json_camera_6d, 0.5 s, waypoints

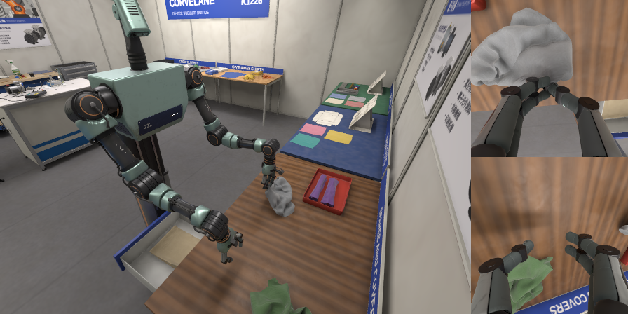R -6 378 847, 26 68 69, 45 -71 54, 50, tips 0 -34 146, 12 33 147, -12 33 147. L 174 150 1142, 2 84 54, -67 42 -62, 0, tips 0 6 144, 12 -6 146, -12 -5 145. Base. Camera 1716, -2 -84 -55
{"right": {"position": [-0.006, 0.378, 0.847], "rotation": [-0.854, -0.171, 0.491, 0.451, -0.714, 0.536], "gripper": 0.050, "thumb": [0.000, -0.034, 0.146], "index": [0.012, 0.033, 0.147], "middle": [-0.012, 0.033, 0.147]}, "left": {"position": [0.174, 0.150, 1.142], "rotation": [0.746, 0.352, -0.566, -0.666, 0.415, -0.619], "gripper": 0.000, "thumb": [0.000, 0.006, 0.144], "index": [0.012, -0.006, 0.146], "middle": [-0.012, -0.005, 0.145]}, "base": [0.000, 0.000, 0.000]}

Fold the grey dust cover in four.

{"right": {"position": [-0.006, 0.378, 0.847], "rotation": [-0.854, -0.171, 0.491, 0.451, -0.714, 0.536], "gripper": 0.050, "thumb": [0.000, -0.034, 0.146], "index": [0.012, 0.033, 0.147], "middle": [-0.012, 0.033, 0.147]}, "left": {"position": [0.197, 0.093, 1.153], "rotation": [0.744, 0.309, -0.593, -0.666, 0.418, -0.618], "gripper": 0.000, "thumb": [0.000, -0.017, 0.130], "index": [0.012, 0.012, 0.136], "middle": [-0.012, 0.010, 0.137]}, "base": [0.000, 0.000, 0.000]}
